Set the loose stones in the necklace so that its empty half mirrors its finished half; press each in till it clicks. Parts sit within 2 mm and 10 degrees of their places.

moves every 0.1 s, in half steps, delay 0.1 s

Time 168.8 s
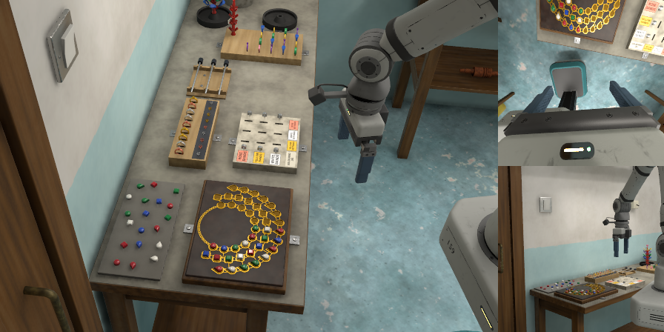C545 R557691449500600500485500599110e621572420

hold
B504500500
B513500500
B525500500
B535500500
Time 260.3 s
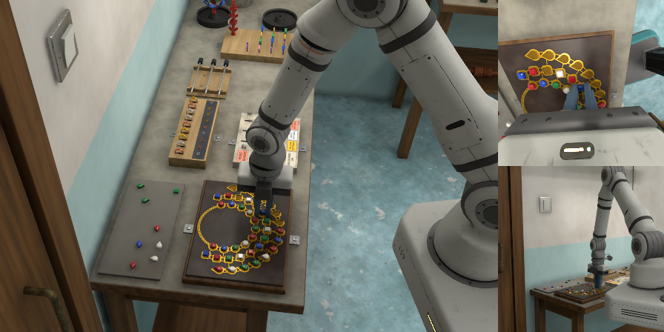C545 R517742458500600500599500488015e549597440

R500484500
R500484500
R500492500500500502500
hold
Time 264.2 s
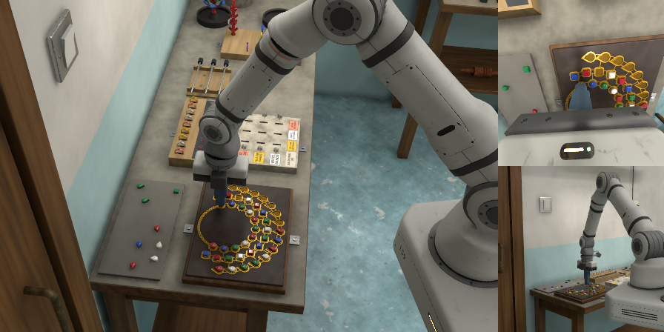C545 R494741464499600500599501488000e541605441

hold
R500516500
R500500500
R500488500
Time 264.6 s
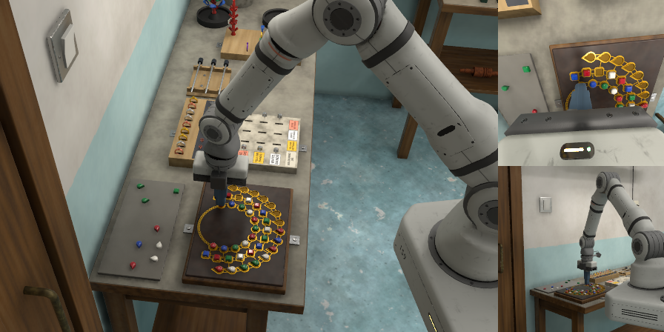C545 R494741464499600500599501488000e541605441

R498478500
R486478503500498500500
R466490504500494500500
R430500508500484500500
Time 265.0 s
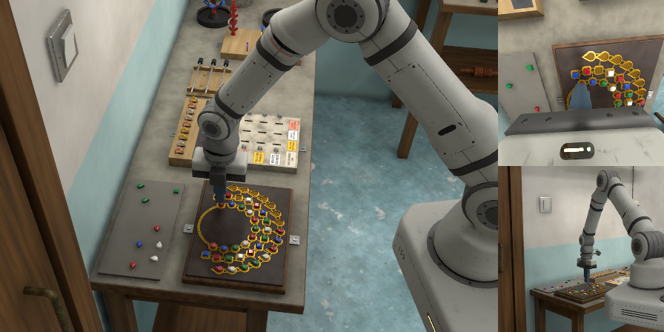C545 R493737464500600500599500488000e543603440

R400502510500478500524
R385502513500474502500
R385506515500474502500
R385514515500474502500
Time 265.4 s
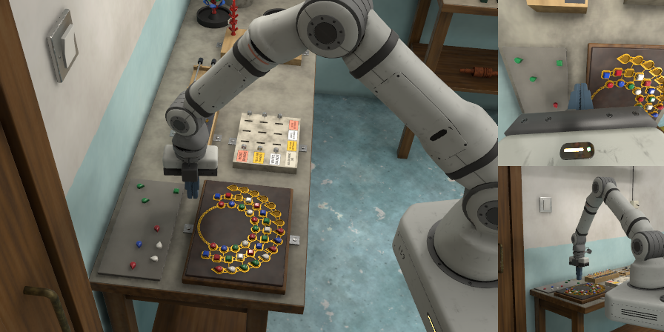C545 R475738466500600500600500502006e535612440

R389524513500476500500
R414530510500480500500
R446528505500488502500
R476516504500494502500
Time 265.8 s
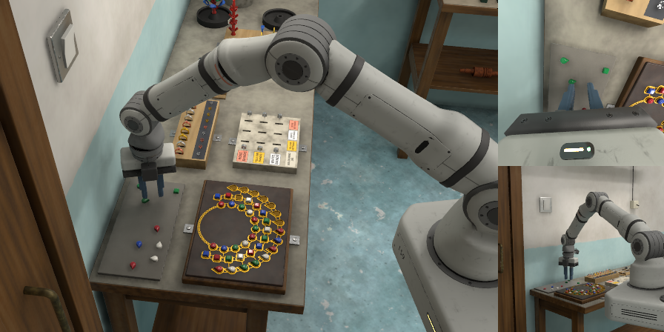C545 R454742470501600500598500518024e525629442

hold
hold
hold
hold
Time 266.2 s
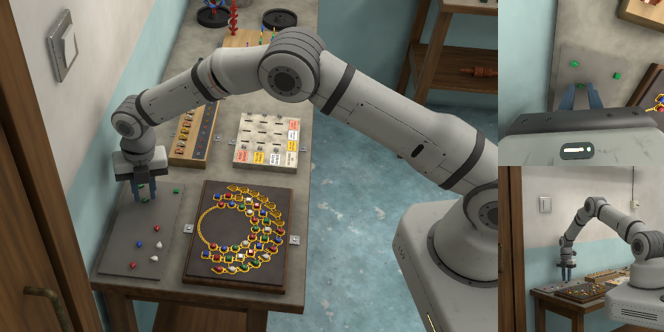C545 R451744470500600500598500521024e523633442

R500508500
R500516500
R500514500
R500506500
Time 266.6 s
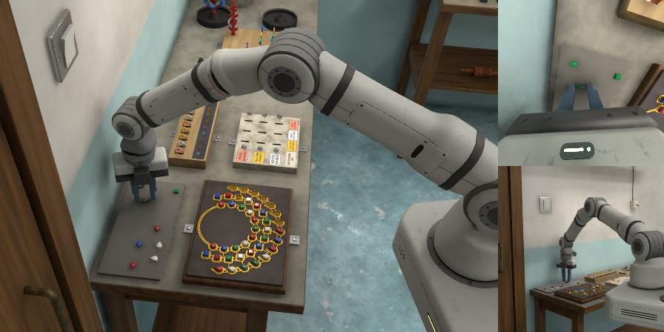C545 R451745470500600500598500521024e523634442

hold
R500502500502500500476
R500500500
hold
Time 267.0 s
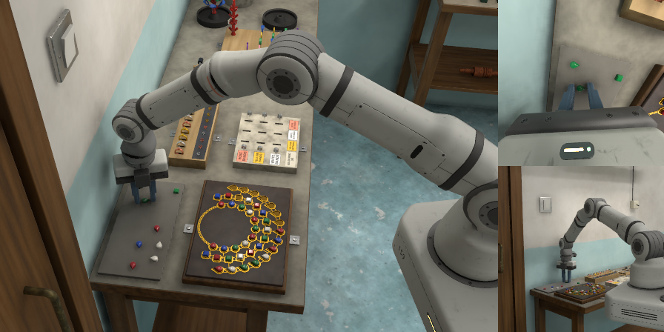C545 R451746470500600501598500521022e523635442

hold
hold
hold
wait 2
R500486500
